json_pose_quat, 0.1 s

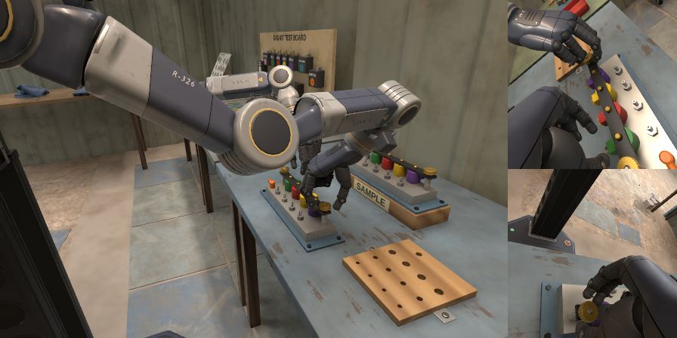R 502 -123 84, 0 0 -100, -86 51 0, 28, tips 15 25 124, 24 69 125, 6 68 125, -10 40 66, -21 39 60. L 526 53 94, 0 0 -100, -8 100 0, 16, tips 15 -25 124, 15 -67 125, 6 -44 74, -10 -41 66, -21 -39 59. Base. Camera 192 -609 425, 28 87 -41, 94 -32 -5
{"right": {"position": [0.502, -0.123, 0.084], "rotation": [0.001, -0.496, 0.868, -0.002], "gripper": 0.028, "thumb": [0.015, 0.025, 0.124], "index": [0.024, 0.069, 0.125], "middle": [0.006, 0.068, 0.125], "ring": [-0.010, 0.040, 0.066], "little": [-0.021, 0.039, 0.060]}, "left": {"position": [0.526, 0.053, 0.094], "rotation": [0.001, -0.039, 0.999, 0.001], "gripper": 0.016, "thumb": [0.015, -0.025, 0.124], "index": [0.015, -0.067, 0.125], "middle": [0.006, -0.044, 0.074], "ring": [-0.010, -0.041, 0.066], "little": [-0.021, -0.039, 0.059]}, "base": [0.000, 0.000, 0.000]}

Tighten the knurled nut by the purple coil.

{"right": {"middle": [0.006, 0.069, 0.125], "ring": [-0.010, 0.040, 0.065], "little": [-0.021, 0.040, 0.060]}, "left": {"gripper": 0.015, "thumb": [0.015, -0.025, 0.123], "index": [0.015, -0.068, 0.125]}}
